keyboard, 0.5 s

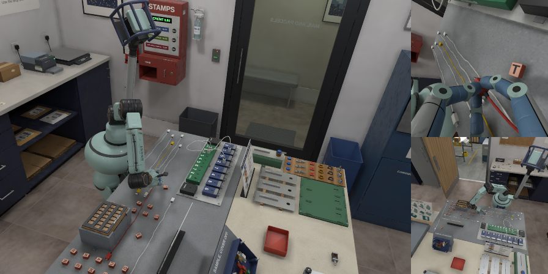R -173 1081 1293, 25 56 79, -17 83 -54, 4, tips 0 -5 142, 12 3 146, -13 2 145. Base. Camera 2023, 4 53 85, 100 -8 0

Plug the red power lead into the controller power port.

> d36 r19 w105 z13
